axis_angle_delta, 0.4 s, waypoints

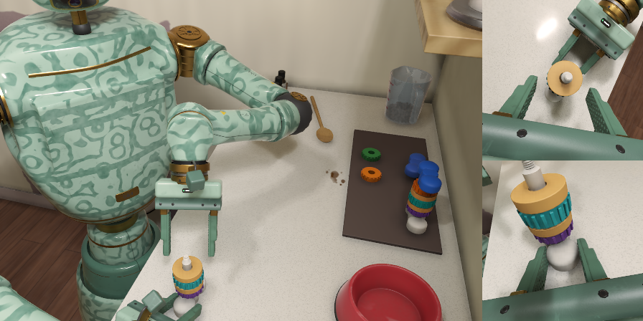R 517 -51 18, -39 82 -42, 90 43 0, 39. L 485 -13 115, 39 -31 -87, -60 -80 1, 67. Base. Camera 953 -243 667, -66 48 -58, 59 81 0

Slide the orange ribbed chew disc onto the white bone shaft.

right position: 0.0 0.0 0.0; gripper: 0.0
left position: -2.3 10.0 2.1; rotation: 0.00 0.00 1.00 10.5; gripper: 7.1
base: 0.0 0.0 0.0
